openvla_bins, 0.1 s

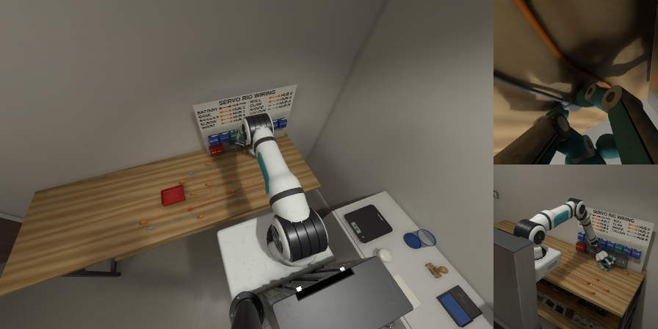R 118 -85 1187, 60 25 76, 73 -57 -38, 38, tips 0 28 100, 15 -5 147, 16 22 108, -15 20 107, -15 -5 147. Camera 950, 0 -56 -83

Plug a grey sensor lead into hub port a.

127 129 128 128 128 128 61 128 128 128 128 128 128 128 128 128 128 128 128 128 128 128
